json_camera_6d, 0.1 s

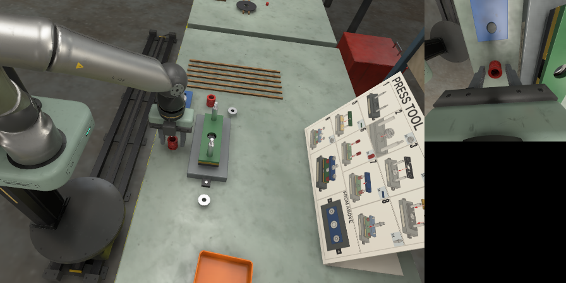R -115 -2 777, -9 61 79, 99 13 2, 46. Base. Camera 649, 9 -61 -79
{"arm": {"position": [-0.115, -0.002, 0.777], "rotation": [0.086, -0.784, 0.615, 0.992, 0.126, 0.021], "gripper": 0.046}, "base": [0.000, 0.000, 0.000]}

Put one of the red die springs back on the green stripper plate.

{"arm": {"position": [-0.116, 0.002, 0.780], "rotation": [0.088, -0.784, 0.614, 0.992, 0.126, 0.019], "gripper": 0.046}, "base": [0.000, 0.000, 0.000]}
